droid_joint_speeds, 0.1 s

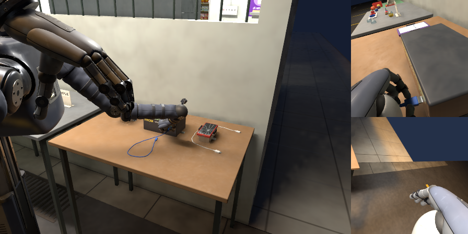R joints -11 80 73 119 96 -115 21, 305 -455 539, 0 0 -100, 100 0 0, 96, tips 15 -12 123, 21 106 124, 4 106 125, -13 107 122, -28 104 102. L joints 39 4 1 46 -37 -103 150, 561 404 45, 22 36 -91, 85 -53 0, 4, tips 16 -33 107, 18 -59 109, 6 -45 62, -10 -43 56, -22 -42 51. Torso joints 845. Base. Camera 377 -797 675, 17 90 -41, 98 -17 2

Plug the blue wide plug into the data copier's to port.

[0.01, -0.02, 0.01, 0.00, 0.00, -0.02, -0.01, 0.00, 0.000, 0.000, 0.000, 0.000, 0.000, 0.000, 0.000, 0.000, 0.000, 0.000, 0.000, 0.000, 0.000, 0.000, 0.000, -0.15, -0.04, -0.02, 0.27, -0.02, -0.12, -0.04, 1.00, 0.000, 0.000, 0.000, 0.000, 0.000, 0.000, 0.000, 0.000, 0.000, 0.000, 0.000, 0.000, 0.000, 0.000, 0.000, 0.000, 0.000, 0.000, 0.00]
